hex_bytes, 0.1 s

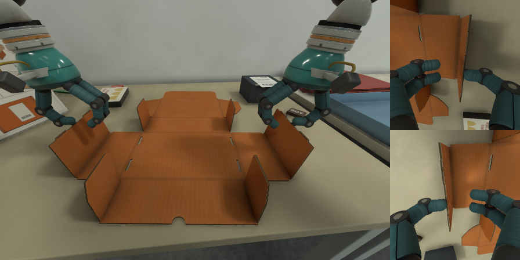R 190 183 278, -12 99 1, -99 -12 0, 34, tips 0 -21 125, 12 30 131, -12 30 131. L -238 183 280, 13 99 0, -99 13 2, 34, tips 0 22 125, 12 -29 131, -12 -29 131. Base. Head 0 35. Camera 259, 0 57 82, 100 0 0

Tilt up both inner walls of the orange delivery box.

80177183C800800800A2F8007E280280080080080080080080088B83C800800800A2880081E802800800800800800800800800800800800
